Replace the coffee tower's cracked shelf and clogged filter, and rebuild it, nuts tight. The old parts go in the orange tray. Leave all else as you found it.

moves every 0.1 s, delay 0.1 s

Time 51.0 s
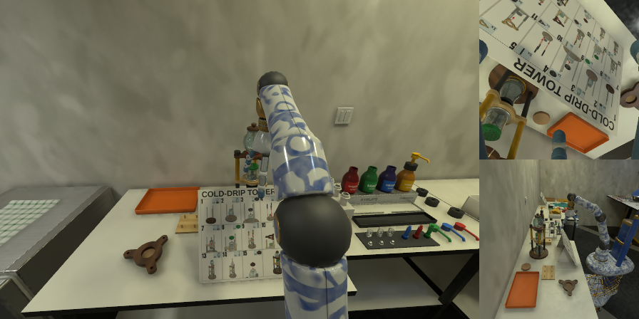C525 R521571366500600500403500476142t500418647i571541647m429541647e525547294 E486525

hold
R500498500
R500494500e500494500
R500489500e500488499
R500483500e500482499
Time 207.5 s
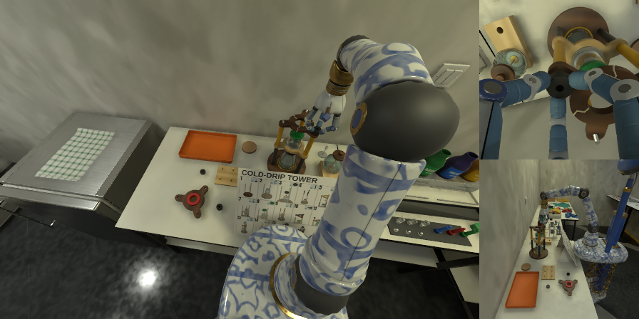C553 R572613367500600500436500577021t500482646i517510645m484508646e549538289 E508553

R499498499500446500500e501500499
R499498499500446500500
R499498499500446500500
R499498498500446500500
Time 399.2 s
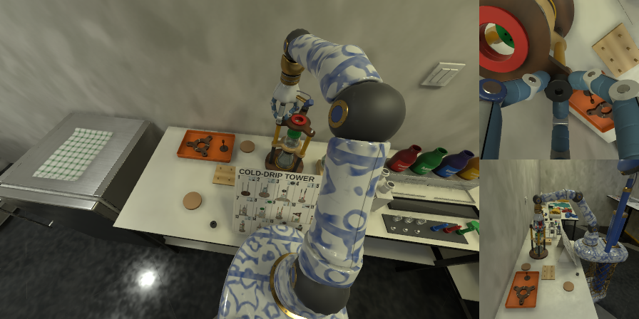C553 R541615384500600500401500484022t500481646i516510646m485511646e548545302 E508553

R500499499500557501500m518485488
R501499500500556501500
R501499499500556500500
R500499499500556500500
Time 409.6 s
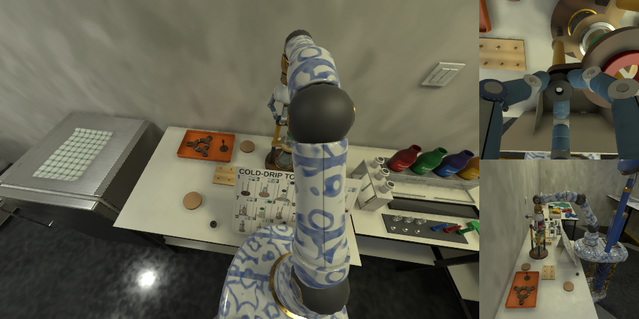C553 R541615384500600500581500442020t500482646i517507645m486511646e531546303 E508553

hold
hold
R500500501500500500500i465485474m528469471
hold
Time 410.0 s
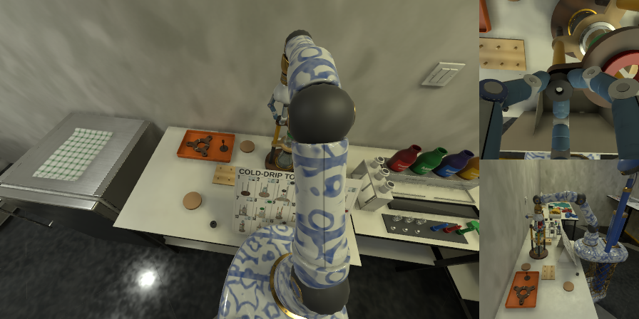C553 R541616384500600500582500443020t500482646i517508645m486511646e531546303 E508553

Rt500523487i474488483m525478479
R500500500500500500500t500507497i492496496m507492496
Rt500499500i501500500m500501500
Rt500499500m499500500
Rt500498500i501501500m498500500
Rt500498500i501501500m498500500
R500500500t500494500i504503500m493502500
Ri505504500m492502500
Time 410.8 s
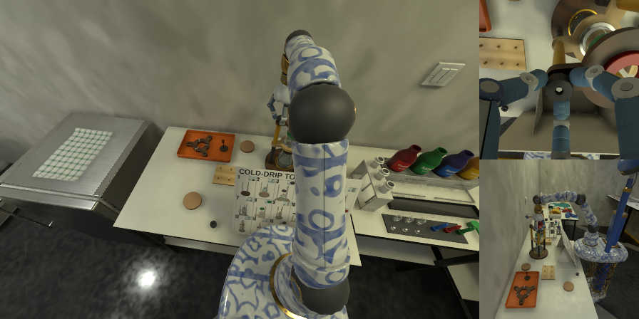C553 R541615384500600500583500443027t500478647i520509646m484513646e532546303 E508553

Ri503504500m493501500
R501498500m497500501
R501493500
R500487500500499500500i500500501
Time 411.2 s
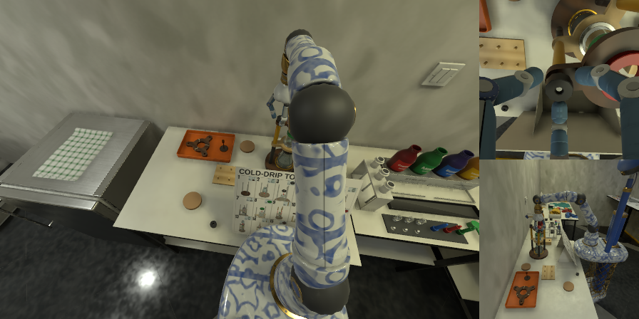C553 R541615384500600500582500443038t500473647i524513646m477514646e532546303 E508553

R497482500500496500500
R492481501500492500500
R481485502500487500500
R470492502500482500500
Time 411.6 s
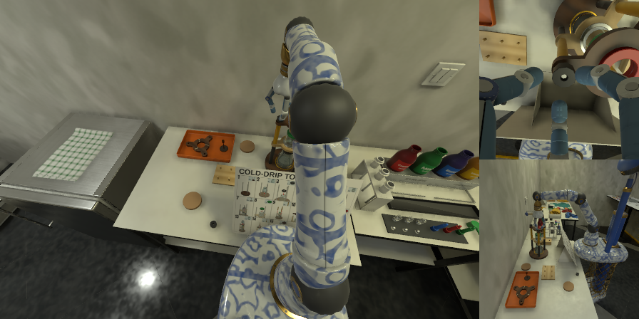C553 R539608384500600500587500450038t500473647i524513647m477514647e532546302 E508553

R458500500500477500500
R450507498500473500500
R447514495500471500500
R448519491500470500500
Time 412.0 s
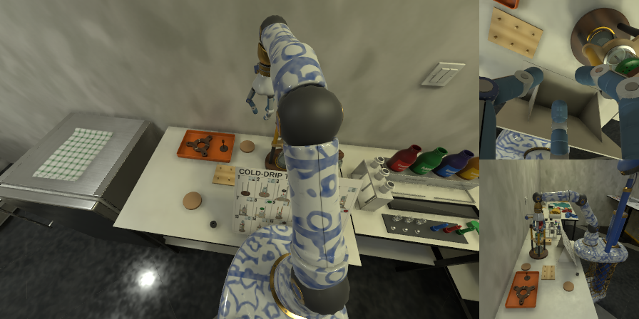C553 R523608384500600500598500478038t500473647i524513647m477514647e527547302 E508553

R451522487500470500500
R453525484500470501500
R456527481500471501500
R459529478500470501500
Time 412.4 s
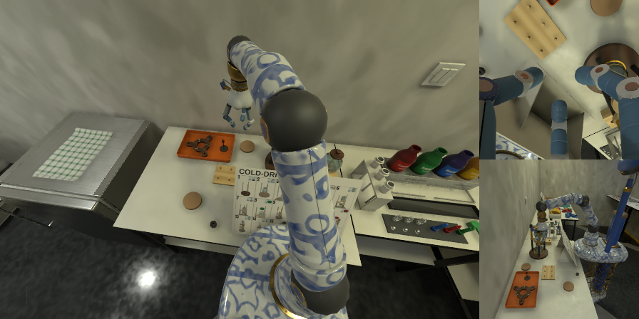C553 R500619378501600500596500527038t500473647i524513647m477514647e521547300 E508553

R462530474500470501500
R465532471500470500500
R469533467500471500500
R473534465500470501500
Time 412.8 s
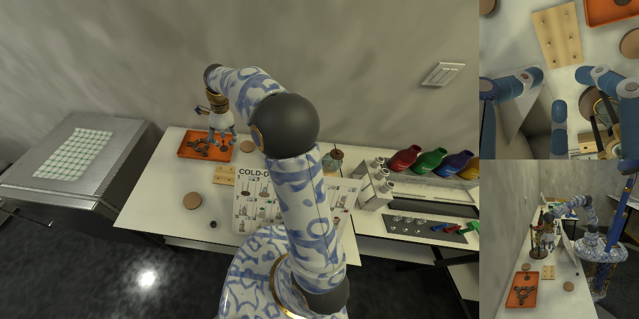C553 R484632367501600500575500566038t500473647i524513647m477514647e517546296 E508553

R477534463500470501500
R481534462500471500500
R484534459500471500500
R488534457500470500500
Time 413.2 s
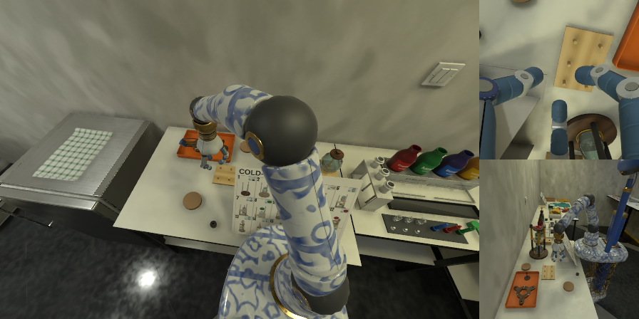C553 R474647351501600500541500591038t500473647i524513647m477514647e515544292 E508553

R492534457499470501500
R494533456499470501500
R497533456500471500500
R500533456500471500500
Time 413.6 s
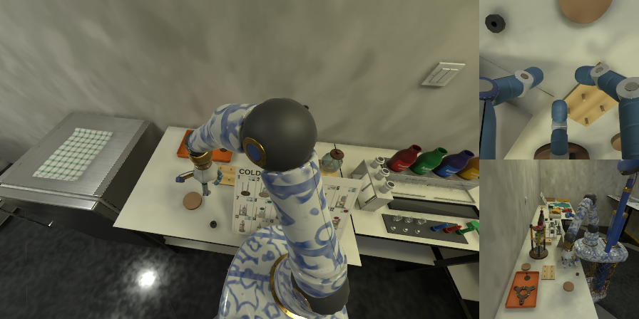C553 R471662332500600500497500600038t500473647i524513647m477514647e514543290 E508553

R503533456500470500500
R506532457499471500500
R507531461499473500500
R507528467500477500500
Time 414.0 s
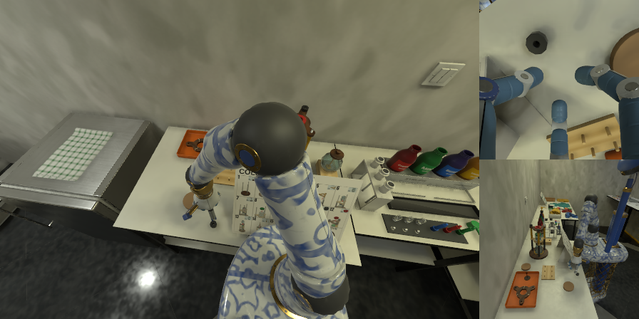C553 R473676314501600500456500590038t500473647i524513647m477514647e511544289 E508553

R505522478500483501500
R503514489499490500500
R502507497499496500500
R501502499500499500500
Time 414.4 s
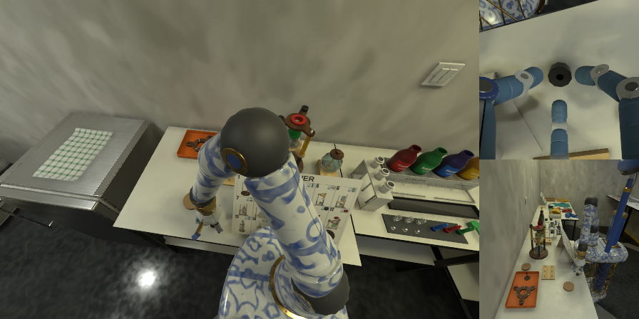C553 R474684306500600499437501578038t500473647i524513647m477514647e506547290 E508553

hold
R500499500
R500501501
R499505501
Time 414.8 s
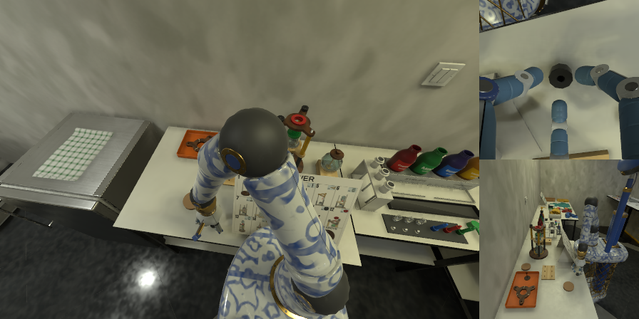C553 R474684306500600500437500578038t500473647i524513647m477514647e506547290 E508553

R499510500
R499512500
R499511500
R500506500
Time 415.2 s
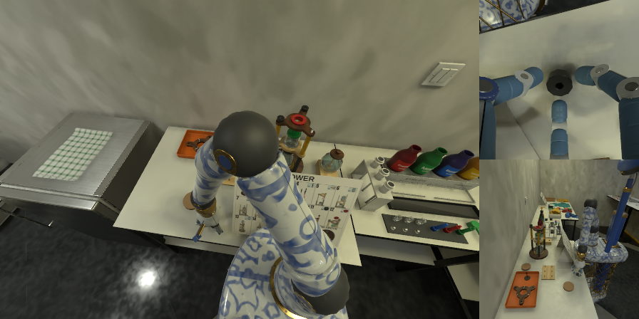C553 R474688306500600500437501578038t500473647i524513647m477514647e503550291 E508553

R500502500
hold
Rt500503500i496498500m504497500
Rt500505500i495498500m505497500
Rt500505500i495497500m505497500
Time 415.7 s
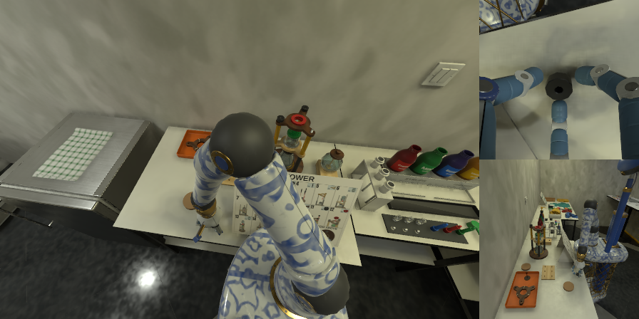C553 R474689306500600500437500578037t500474647i523513647m477513647e502551292 E508553

Rt500505500i495497499m506497499
Rt500505500i495497500m506497500
Rt500505500i495497500m505497500
Rt500504498i494497497m506496497
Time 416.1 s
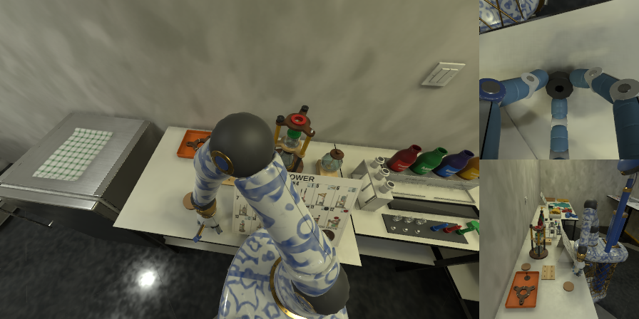C553 R474689306500600500437500578025t500479647i518510647m483510647e502551292 E508553

Rt500510495i486492492m514491492
Rt500516491i478488486m521487486
Rt500517491m522488486
hold
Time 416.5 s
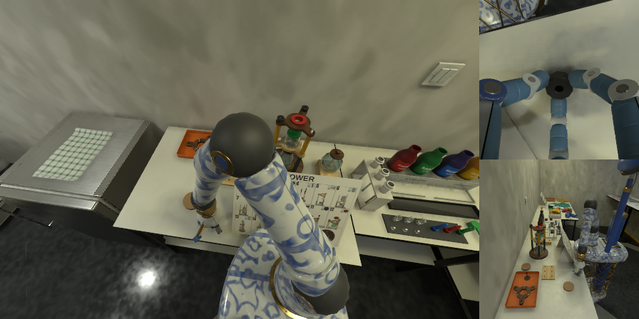C553 R474689306500600500437500578022t500480646i517509647m484509647e502551292 E508553

Ri479488487
Rm521489487
Rt500515493
hold
R500499500
R500493500
R501486500500499500500
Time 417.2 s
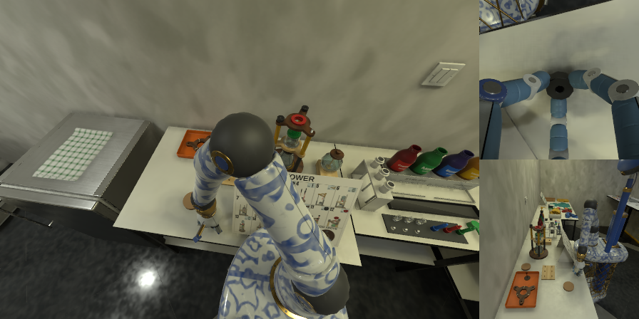C553 R474689306500600500437500578021t500481646i517510646m484508646e502551292 E508553

R501475501500494500500
R502466501500488500500i479487487m522490487
R504456502500482500500
R506449503500478500500
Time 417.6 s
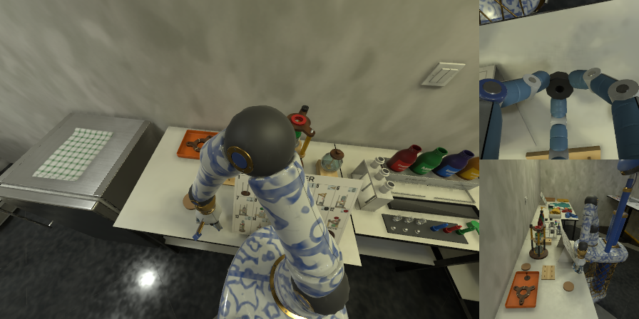C553 R474679306500600500431500572021t500481646i517509646m484509646e510545289 E508553

R508446505500476499500
R511446507499476499500
R514447508499476499500
R516448511499476500500
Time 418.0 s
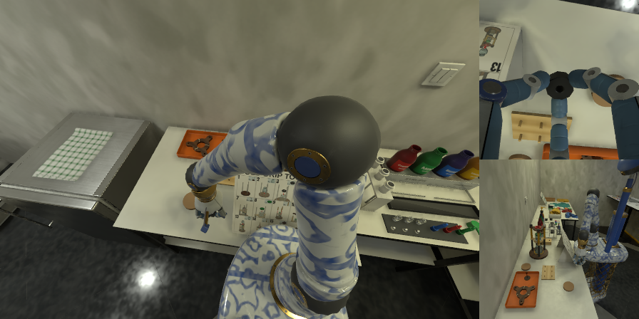C553 R477660308500600500413500549021t500481646i517509646m485509646e525535279 E508553

R519449513499476500500
R522451515500476499500
R525453517500476499500
R528456518499476500500
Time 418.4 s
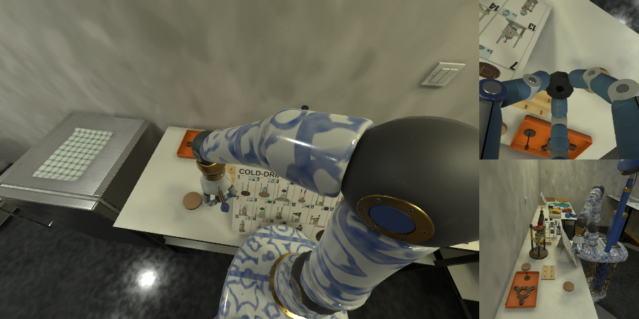C553 R485636313500600500401500512021t500481646i517509646m485509646e535531264 E508553

R531459521499476500500
R533461523500476499500
R536464524500476499500
R538467525500476499500
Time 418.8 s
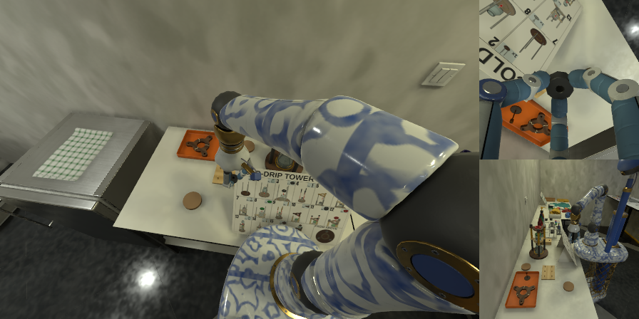C553 R498618322500600500403500478021t500481646i517509646m485509646e539530256 E508553

R539470527500476500500
R541473528500476500500
R542477529500476499500
R543480529500477499500
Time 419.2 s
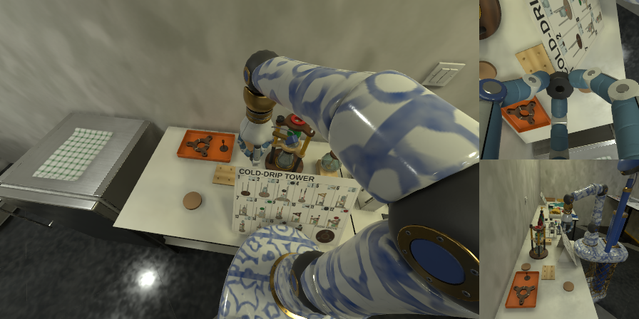C553 R512607331499600500414499449021t500481646i517509646m485509646e540530256 E508553

R544483530500481499500
R544486530500486499500
R545489530
R546493530501497500500
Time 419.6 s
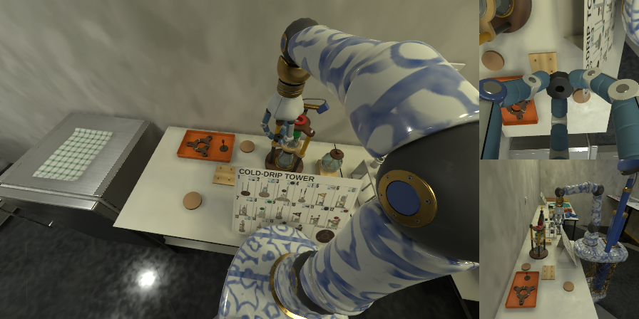C553 R533598345500600499434499425021t500481646i517509646m485509646e542530264 E508553

R546498531
R546502531
R545508530
R541514528
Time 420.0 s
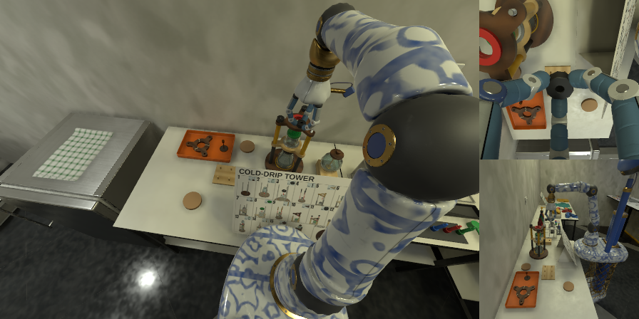C553 R550596357500600499437499423021t500481646i517509646m485509646e545533277 E508553

R533520522
R523523516
R512520509
R505515504
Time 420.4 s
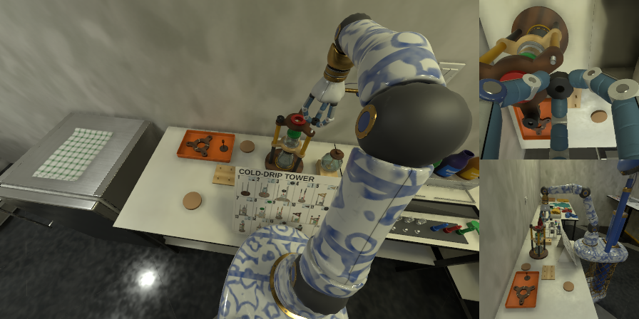C553 R567604367500600499437499423021t500481646i517509646m485509646e550537288 E508553

R501508500
hold
Ri478489487m521491487
hold
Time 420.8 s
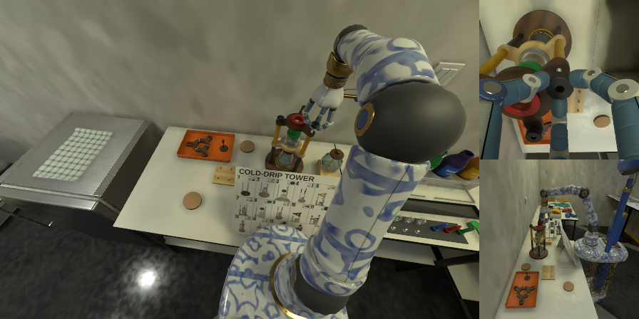C553 R568608368500600500436500423021t500481646i517509646m485509646e550538289 E508553

hold
R499501501
R498503502500499500500
R499504501
